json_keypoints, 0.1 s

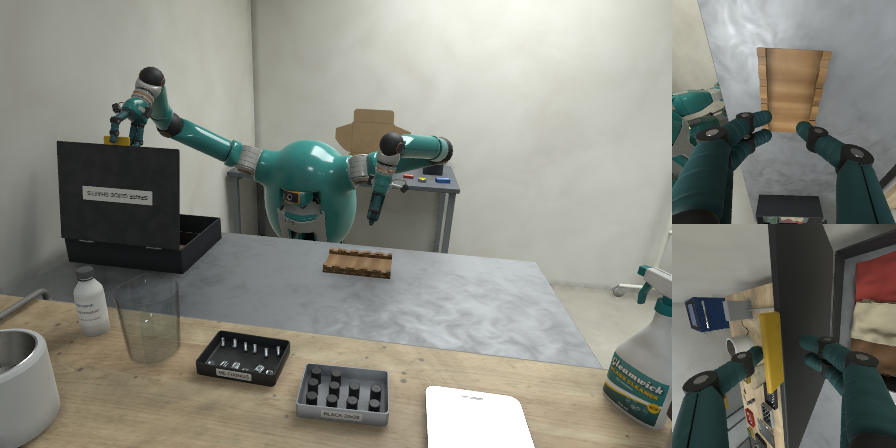R 618 -412 370, 66 -11 -74, -75 -1 -67, 41, tips 0 -30 144, 12 25 145, -12 31 146. L 464 314 163, 0 -17 -98, 100 1 0, 26, tips 0 22 145, 12 -21 147, -12 -21 146. Base. Camera 1731 409 621, -92 -15 -36, -18 98 3
{"right": {"points": [538.2, -398.6, 459.3, 640.2, -412.0, 390.5, 594.9, -412.5, 350.2], "thumb": [0.0, -30.2, 144.4], "index": [11.5, 24.6, 145.3], "middle": [-11.5, 30.6, 146.3]}, "left": {"points": [463.4, 335.4, 281.2, 487.1, 314.8, 163.1, 440.8, 314.2, 163.0], "thumb": [0.0, 22.2, 145.4], "index": [11.5, -21.3, 146.8], "middle": [-11.5, -21.2, 146.4]}, "base": [0.0, 0.0, 0.000]}

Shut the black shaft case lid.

{"right": {"points": [516.8, -404.0, 455.7, 619.1, -413.6, 386.0, 571.1, -413.9, 344.5], "thumb": [0.0, -31.2, 145.4], "index": [11.5, 29.7, 146.3], "middle": [-11.5, 31.2, 146.3]}, "left": {"points": [463.5, 335.5, 281.2, 487.4, 314.9, 163.0, 440.7, 314.2, 162.9], "thumb": [0.0, 22.5, 144.9], "index": [11.5, -21.2, 146.7], "middle": [-11.5, -21.3, 146.4]}, "base": [0.0, 0.2, 0.000]}
